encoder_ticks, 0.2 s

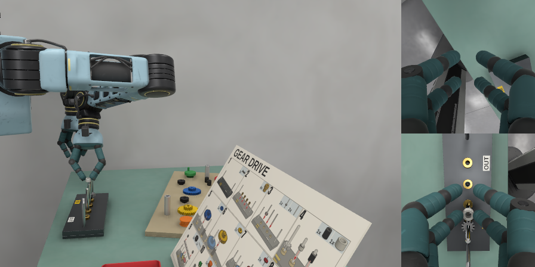R joints 91 25 -108 125 -85 91 131, 258 -105 125, -20 -32 -93, -85 53 0, 11, tips 19 -14 131, 19 13 131, -19 14 132, -19 -14 132. L joints 104 42 -117 133 -94 71 31, 322 117 139, 0 0 -100, 53 -85 0, 17, tips 19 16 131, 19 -17 131, -19 -16 131, -19 16 131. Torso joints 732. Base. Camera -170 -998 424, 69 70 -17, 72 -70 3
3080,2330,815,3470,1079,3087,3544,11,19,-14,131,19,13,131,-19,14,132,-19,-14,132,3236,2531,722,3564,982,2853,2400,17,19,16,131,19,-17,131,-19,-16,131,-19,16,131,732,0,0,2048

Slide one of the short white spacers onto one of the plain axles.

3075,2317,805,3462,1065,3086,3553,12,19,-14,131,19,14,131,-19,12,130,-19,-12,130,3236,2531,722,3564,982,2853,2399,17,19,16,131,19,-17,131,-19,-16,131,-19,16,131,732,0,0,2048
